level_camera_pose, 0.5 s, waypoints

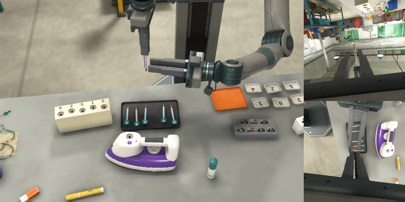R -37 737 854, 0 100 0, -20 0 -98, 5. L -15 804 854, -98 1 18, -18 0 -98, 24. Camera 1916, -2 76 65, 100 2 0
R491684464500600500480500402005 L496701463402501518482500402024

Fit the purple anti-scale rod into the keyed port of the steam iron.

R485689443500600501452501412000 L517694460402501518482500402024
